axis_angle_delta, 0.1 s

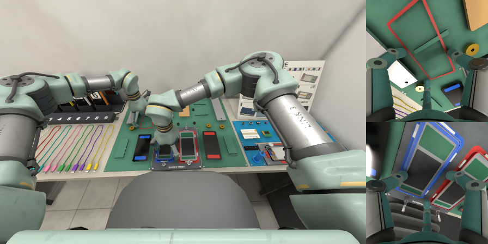R 383 60 32, 0 -4 -100, 3 -100 4, 88, tips 0 -52 146, 45 26 146, -45 26 147. L 575 217 17, 0 -7 -100, 2 -100 7, 94, tips 0 55 146, 48 -28 147, -48 -27 146. Base. Head 0 48. Camera 105 1 517, 67 0 -75, 0 -100 0

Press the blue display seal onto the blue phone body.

right position: 0.2 0.0 1.4; rotation: 1.00 0.08 -0.01 0.9; gripper: 8.9; thumb: 0.0 -0.1 0.0; middle: 0.0 0.0 0.0
left position: 0.0 0.0 0.0; rotation: -0.34 0.91 0.24 0.1; gripper: 9.5; thumb: 0.0 0.0 0.0; index: 0.0 -0.1 0.0; middle: 0.0 0.0 0.1
base: 0.0 0.0 0.0
